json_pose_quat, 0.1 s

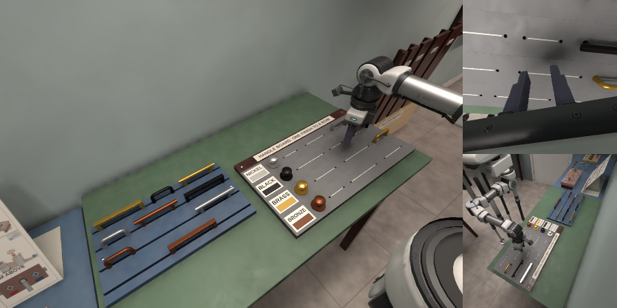R 601 -394 94, 1 -1 -100, 33 -94 1, 30. Base. Camera 310 203 613, 63 -32 -71, -53 -85 -8
{"arm": {"position": [0.601, -0.394, 0.094], "rotation": [0.005, 0.986, 0.166, 0.002], "gripper": 0.030}, "base": [0.000, 0.000, 0.000]}

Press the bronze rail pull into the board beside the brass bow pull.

{"arm": {"position": [0.612, -0.342, 0.094], "rotation": [0.000, 0.977, 0.213, -0.001]}}
